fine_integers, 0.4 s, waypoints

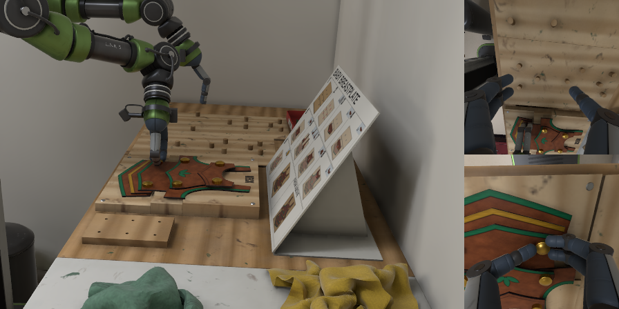R 369 -66 2, 1 1 -100, 1 100 1, 13, tips 0 -16 129, 12 14 130, -12 16 131. L 419 167 103, -1 -1 -100, 100 -8 -1, 89, tips 0 53 145, 12 -52 147, -12 -53 146. Base. Camera 465 -1261 453, 6 94 -33, 100 -5 4
36911,-6645,203,112,31348,117,1343,0,-1565,12913,1152,1385,13022,-1151,1591,13124,41897,16652,10343,-23048,-21327,170,8877,0,5346,14522,1151,-5219,14658,-1152,-5263,14650,0,0,0

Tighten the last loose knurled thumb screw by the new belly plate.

36712,-6635,203,15838,27143,7,0,0,-1117,12720,1152,1114,12884,-1152,938,12813,41868,16631,10313,-23040,-21319,154,8896,0,5317,14525,1151,-5295,14652,-1151,-5231,14652,5,-1,1
